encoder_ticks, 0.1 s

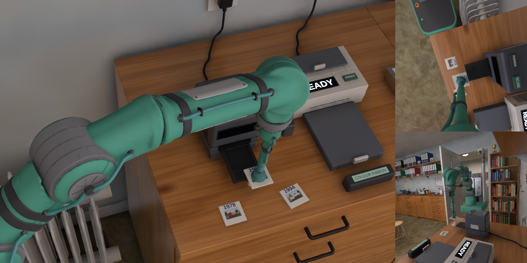R joints -12 45 -1 59 -27 91 -8, 734 145 86, 0 0 -100, 11 99 0, 0. Torso joints 494. Camera 351 -416 1171, 22 53 -82, 95 -32 5
1909,2556,2042,2721,1738,3086,1951,0,494

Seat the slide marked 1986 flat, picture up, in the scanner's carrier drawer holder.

1868,2582,2034,2686,1730,3115,1987,0,494
